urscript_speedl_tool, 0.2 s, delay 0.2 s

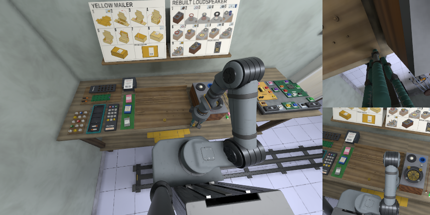R 250 767 325, 0 100 0, 90 0 44, 33. Base. Camera 1612, 0 85 53, 100 0 0

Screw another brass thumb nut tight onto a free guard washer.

speedl(in_tool([0.001, 0.000, -0.002, 0.00, 0.00, 0.00]), a=5)
rq_move(190)
set_base([0.000, 0.000, 0.00])
